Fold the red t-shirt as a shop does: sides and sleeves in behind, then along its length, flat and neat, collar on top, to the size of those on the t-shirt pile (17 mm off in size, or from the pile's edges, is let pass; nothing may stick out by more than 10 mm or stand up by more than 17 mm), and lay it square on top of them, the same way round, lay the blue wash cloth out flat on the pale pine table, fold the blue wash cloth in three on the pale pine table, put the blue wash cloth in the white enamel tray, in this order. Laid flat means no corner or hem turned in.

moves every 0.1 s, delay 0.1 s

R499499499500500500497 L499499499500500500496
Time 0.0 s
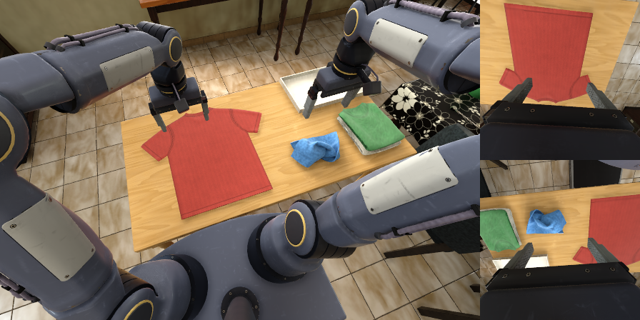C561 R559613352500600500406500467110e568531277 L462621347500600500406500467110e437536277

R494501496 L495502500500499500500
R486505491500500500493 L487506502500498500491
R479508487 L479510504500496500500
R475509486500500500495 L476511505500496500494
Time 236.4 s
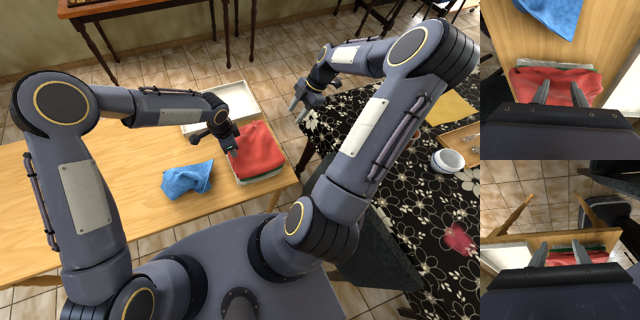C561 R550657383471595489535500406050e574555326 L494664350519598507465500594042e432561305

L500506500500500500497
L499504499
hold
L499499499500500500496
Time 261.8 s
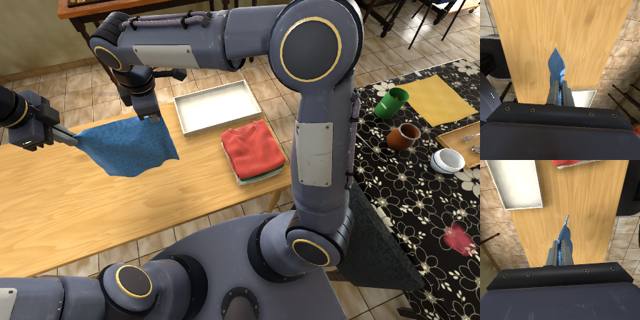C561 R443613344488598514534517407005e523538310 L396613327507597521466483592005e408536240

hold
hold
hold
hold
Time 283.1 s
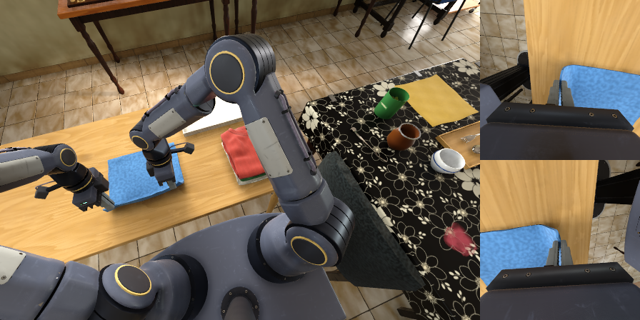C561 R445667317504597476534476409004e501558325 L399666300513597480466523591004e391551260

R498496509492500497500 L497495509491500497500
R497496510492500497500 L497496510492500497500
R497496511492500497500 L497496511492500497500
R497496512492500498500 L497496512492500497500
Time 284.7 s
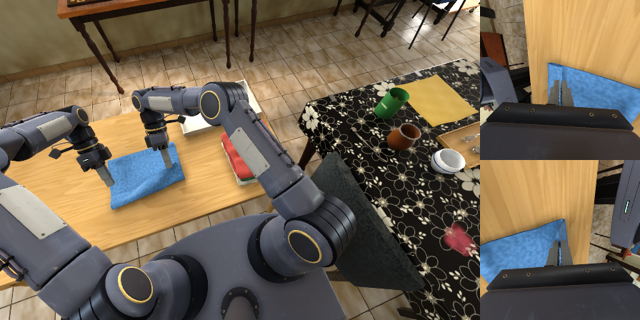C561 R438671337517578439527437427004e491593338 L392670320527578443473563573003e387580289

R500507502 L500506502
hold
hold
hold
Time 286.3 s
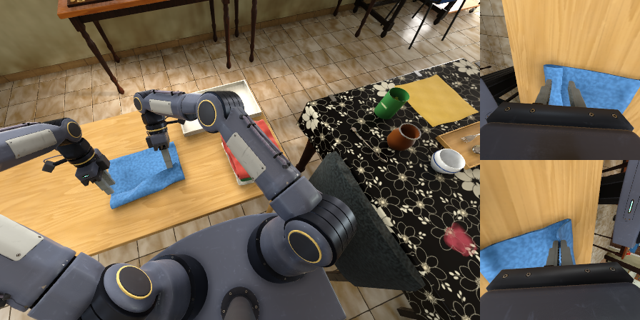C561 R437674338518576438527436428004e489599338 L393670315515595474467529590036e386562271

L504502491513500505504
L504503492513500506500
L503504494512500506500
L502504497510500505500
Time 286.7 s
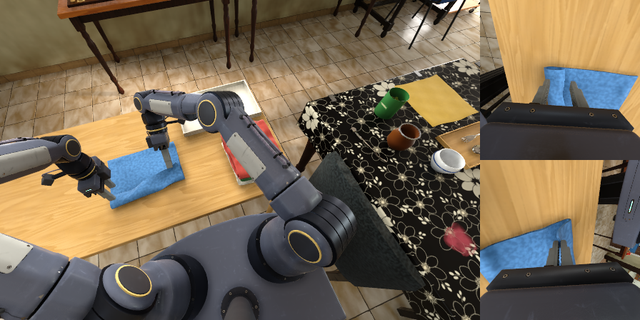C561 R437674338518576438527436428004e489599338 L394671312508599490465512593040e388556265

L501505499508500503500
L501506500505501502500
L501507499502500501503
L502507499
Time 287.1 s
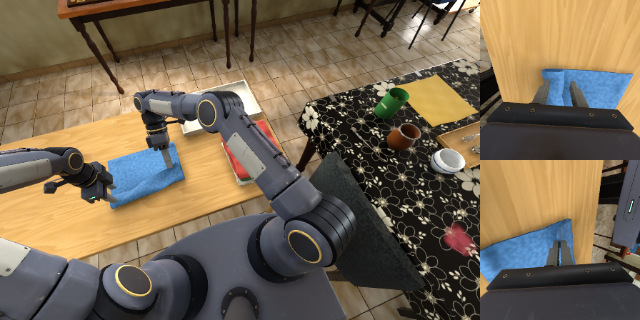C561 R437674338518576438527436428004e489599338 L394674312504600500466502594040e389554263

L501508500
L501508500
L501508499
L501507499
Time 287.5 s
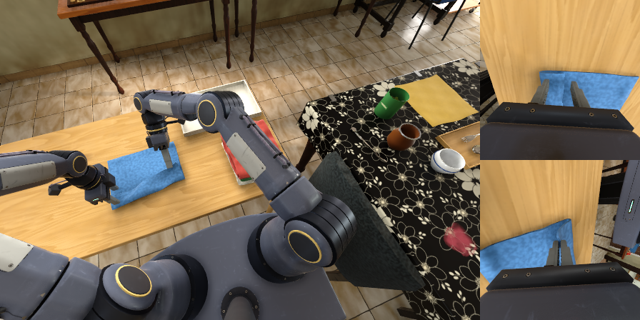C561 R437674338518576438527436428004e489599338 L394678312504600499465502594043e388556265

L501507499
hold
hold
L501499500500500500497
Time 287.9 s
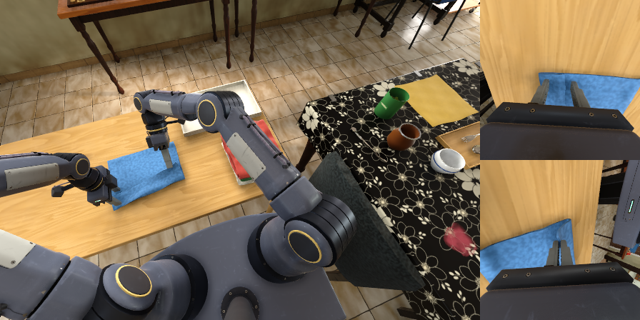C561 R437674338518576438527436428004e489599338 L394680312504600499465502594043e387557267

L501500500500500500509
hold
L501500499500500500490
hold
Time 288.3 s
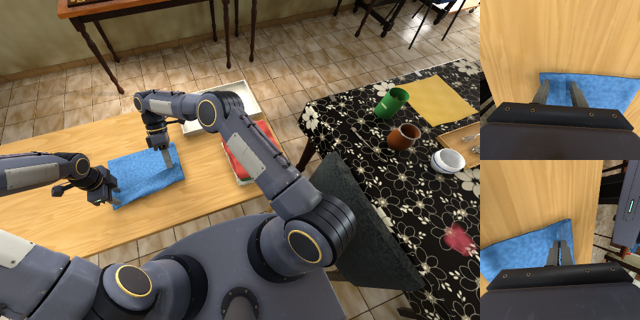C561 R437674338518576438527436428004e489599338 L394680312504600499465502594040e387558267

hold
hold
hold
L501499500501500500509
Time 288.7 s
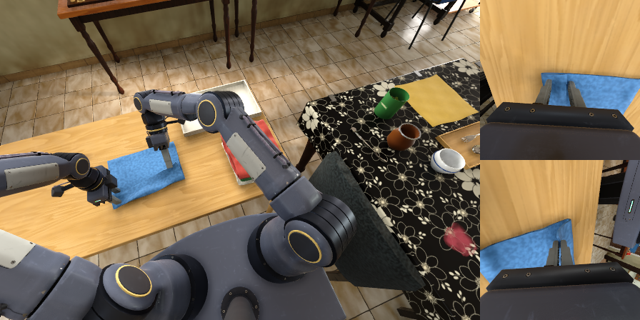C561 R437674338518576438527436428004e489599338 L394680312504600499465502594032e387558267

hold
hold
L501500500
hold
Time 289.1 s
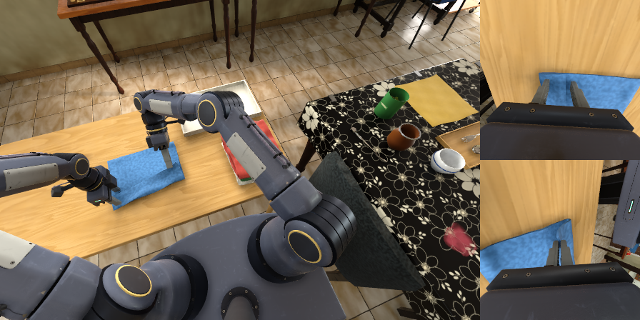C561 R437674338518576438527436428004e489599338 L394680312504600500465502594041e387557266

L501500499500500501496
hold
L501500498500500500491
L502500497
L502499497500500500497
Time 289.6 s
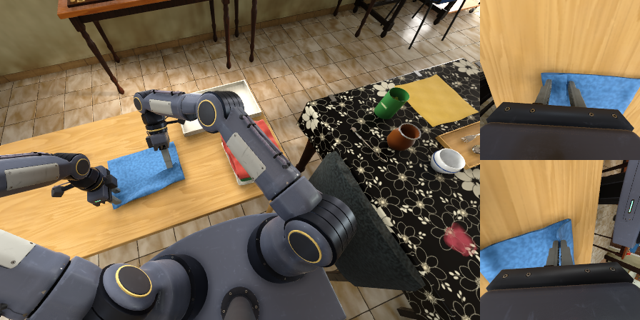C561 R437674338517576438527436428004e489599338 L394680312504600499465502594032e387557266

L502499497
L502500497500501500497
L502500497
L502500497500500500496
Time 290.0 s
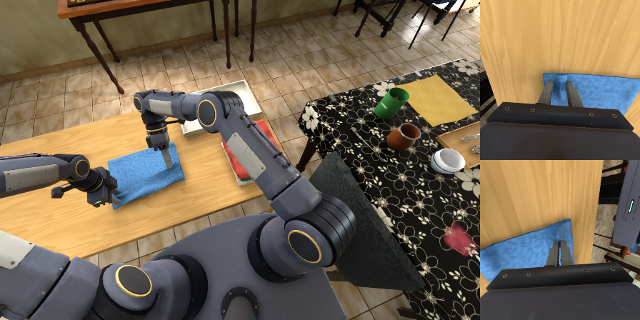C561 R437674338518576438527436428004e489599338 L395680311504600499465502594026e387557266

L502500497
L502499498500500500496
L502499497
hold
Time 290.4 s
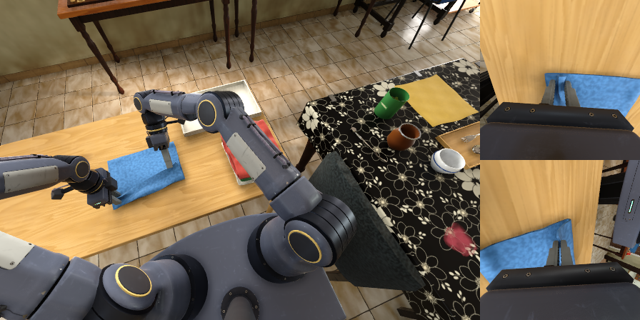C561 R437674338517576438527436428004e489599338 L395680310504600499466502594018e388557266

L501500498
hold
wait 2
L502500498501500501497
L502500498501500501492
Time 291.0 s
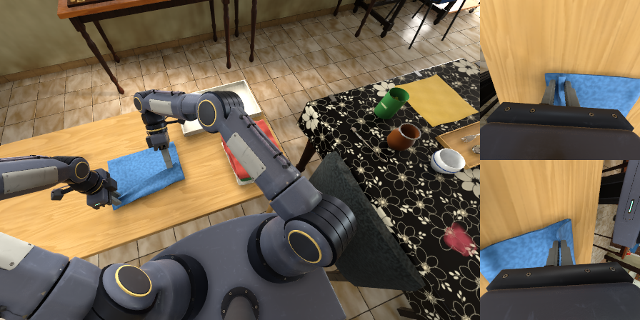C561 R437674338517576438527436428004e489599338 L395680309504600499466502594018e388557265

L502500497500500500500
L501500497500500500491
L501499497500500500500
L502499497500500500497
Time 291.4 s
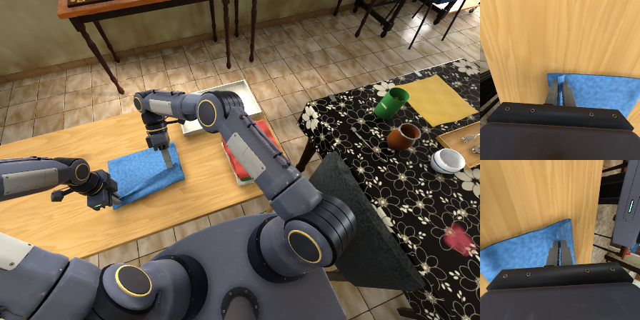C561 R437674338517576438527436428004e489599338 L396680308504600500466501594009e388556265

hold
L501500499500500500503
L501500500500500500495
hold
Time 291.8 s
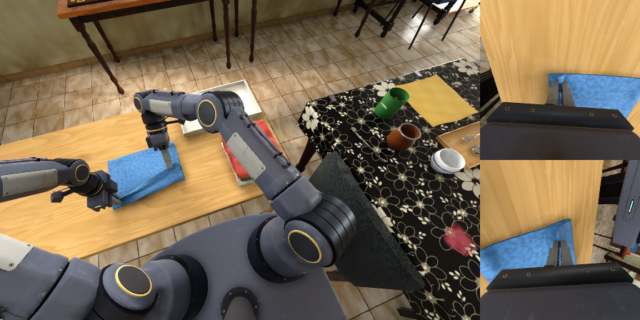C561 R437674338517576438527436428004e489599338 L396680308504600500466502594006e388556265

L501499499
hold
hold
hold
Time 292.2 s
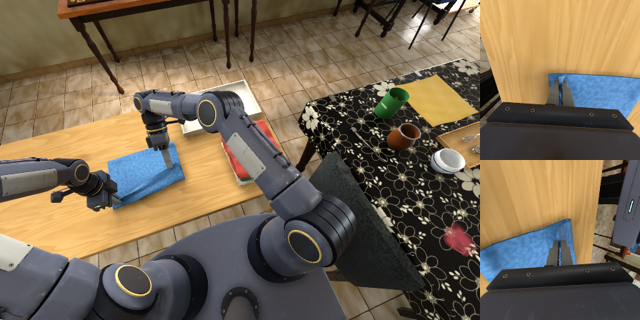C561 R437674338517576438527436428004e489599338 L396680308504600500466502594005e388556265

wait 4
L500494500499500500500
L500489500497500499500
L501486500496500498500
L501486500496500498500
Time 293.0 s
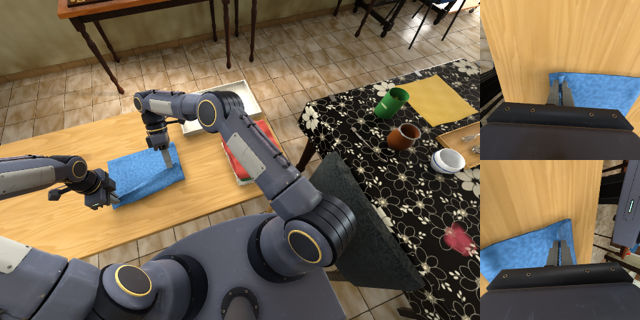C561 R437674338517576438527436428004e489599338 L396677308505600497466505594004e388555264

L501485500495500498500
L500485501495500497500
L500485502494500497500
L500485503494500498500
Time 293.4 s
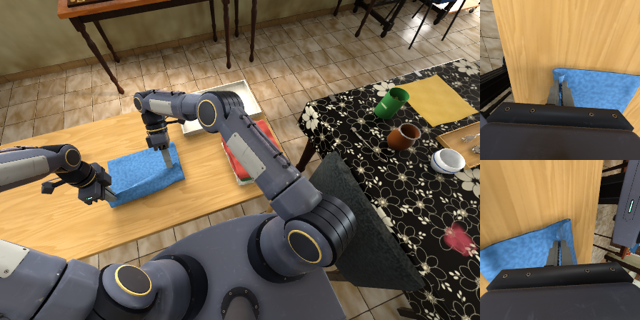C561 R437674338517576438527436428004e489599338 L395671309509599491466512593004e389554262

L500486504493500498500
L499488505493500498500
L499492506493500497500
L499496506493500497500
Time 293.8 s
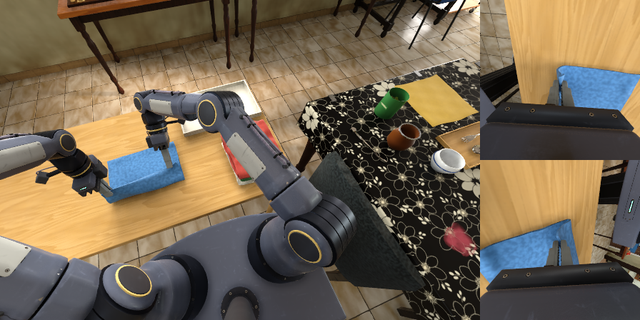C561 R437674338517576438527436428004e489599338 L395666311513597480467523591004e389555265

L498499506493500497500
L498500505492500498500
L499500505492500498500
L499500506493500498500
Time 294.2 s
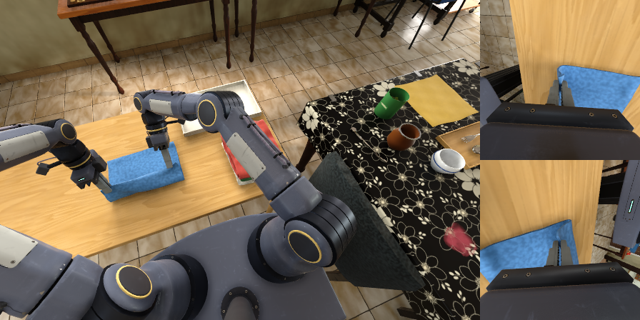C561 R437674338517576438527436428004e489599338 L394666313516594471467533589004e387559269

L499501506493500498500
L499501505493500498500
L499502505493500498500
L499504505494500498500
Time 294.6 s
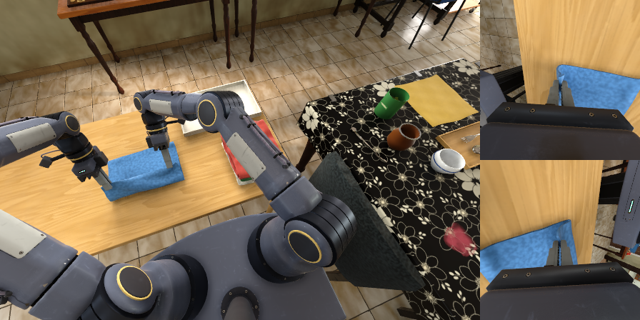C561 R437674338517576438527436428004e489599337 L393666316519590462469542585004e387564275

L499507505494500498500
L499508504494500498500
L500509504494500498500
L500510504495500498500
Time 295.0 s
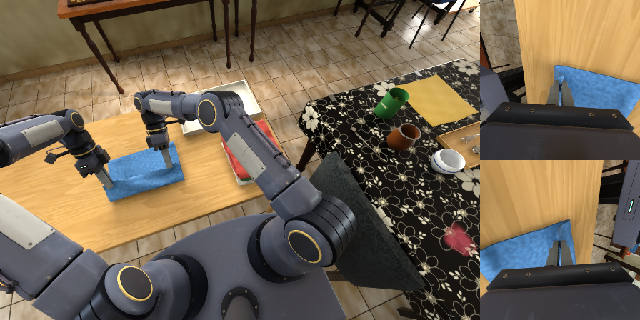C561 R437674338517576438527436428004e489599337 L392669318522586454470551581004e386571281

L500509503496500499500
L499508502497500499500
L500504501
hold
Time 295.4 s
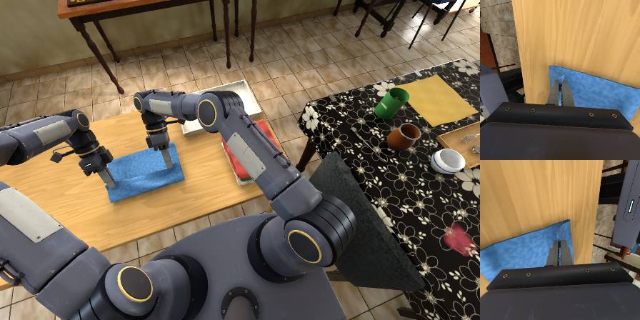C561 R437674338518576438527436428004e489599337 L391673319524583450471556578004e386577286

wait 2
R501499502 L501499501499500500500
R500499504 L500499503498500499500
R499500505501500500500 L499499504498500499500
R499500505 L499499504498500499500
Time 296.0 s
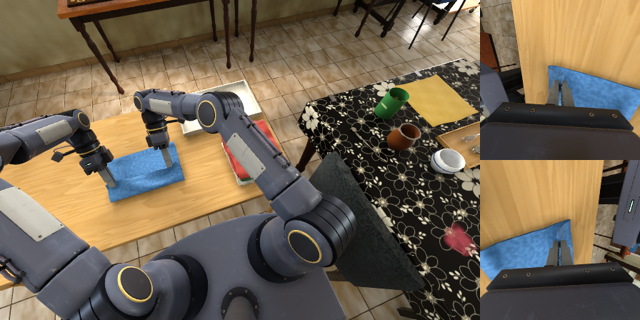C561 R437674339517577438527436428004e489599337 L391674320525582449472557577004e386578287

R500500504501500500500 L500500503497500499500
R500500504501500501500 L500500503
R500501503501500501500 L500501503498500500500
R500502503 L500503502498500500500
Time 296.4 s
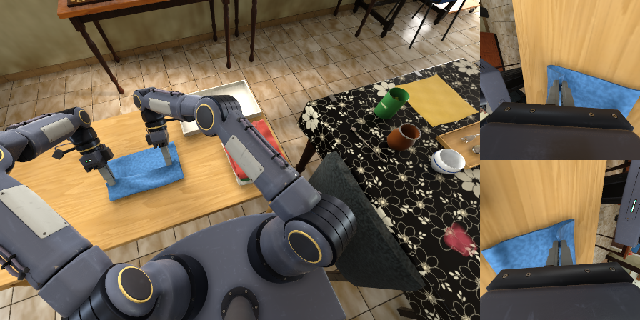C561 R436674341517577439527437427004e488601337 L391674322526580446472560575004e386581290

R500504502501500500500 L500505502
R501506501 L500505501499500500500
R501505500501500501500 L501506500
R501505500501500501500 L501505500499500500500
